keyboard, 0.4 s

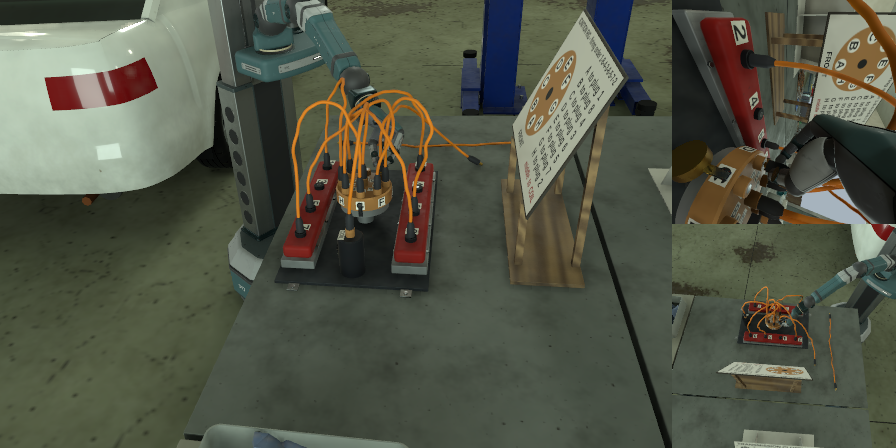R 61 668 1279, -27 60 -75, 94 -3 -35, 3, tips 16 34 124, 16 57 125, 7 45 63. Base. Camera 1660, -4 55 84, 100 7 0

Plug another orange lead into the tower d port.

> a3 r2 w2 x3
